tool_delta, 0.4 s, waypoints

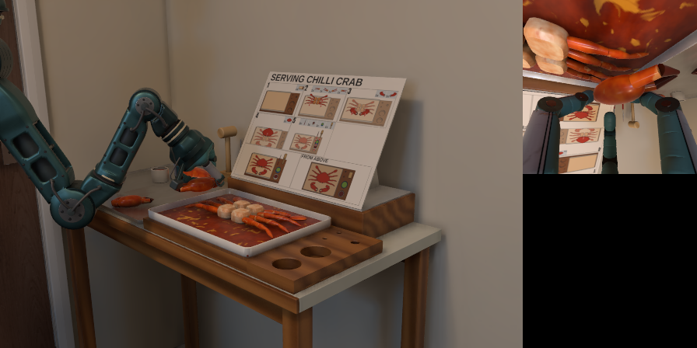R -128 320 1261, 30 68 67, -68 -35 65, 40, tips 0 -34 152, 30 17 152, -14 8 147. Base. Camera 434, 0 25 97, 100 2 0

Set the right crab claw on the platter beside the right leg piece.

R504375431539483538485t500514496i483490494m500500500 B500500500
